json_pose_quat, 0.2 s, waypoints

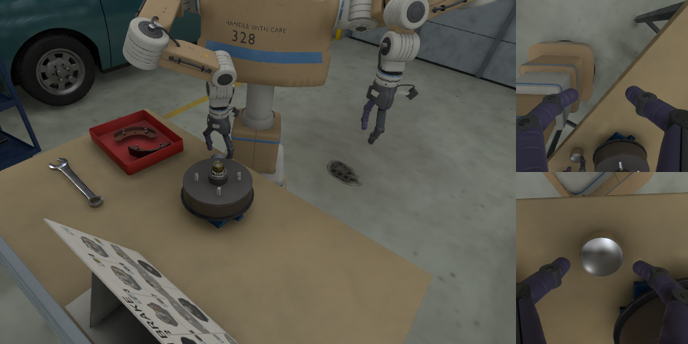R 223 -116 61, 0 0 -100, 63 78 0, 67, tips 0 -42 146, 0 41 146. L 311 312 256, 1 0 -100, 100 8 1, 50, tips 0 33 146, 0 -33 147. Base. Camera 1095 12 744, -76 1 -65, -6 99 8
{"right": {"position": [0.223, -0.116, 0.061], "rotation": [0.001, 0.335, 0.942, -0.001], "gripper": 0.067, "thumb": [0.000, -0.042, 0.146], "index": [0.000, 0.041, 0.146]}, "left": {"position": [0.311, 0.312, 0.256], "rotation": [0.003, 0.678, 0.735, 0.001], "gripper": 0.050, "thumb": [0.000, 0.033, 0.146], "index": [0.000, -0.033, 0.147]}, "base": [0.000, 0.000, 0.000]}

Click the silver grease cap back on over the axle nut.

{"right": {"position": [0.222, -0.117, 0.035], "gripper": 0.068, "thumb": [0.000, -0.043, 0.146]}}
